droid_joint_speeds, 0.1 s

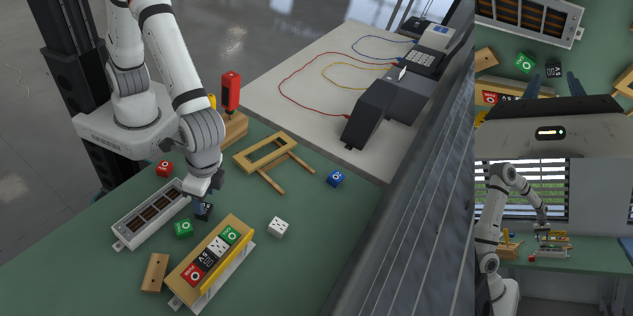R joints 31 22 107 0 51 -38, 483 -256 69, -1 1 -100, -11 99 1, 52. Torso joints 372. Camera 690 -591 631, -25 64 -72, 90 43 7

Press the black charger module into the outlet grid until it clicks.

[0.00, 0.00, 0.00, 0.00, 0.00, 0.00, 0.52, 0.000]
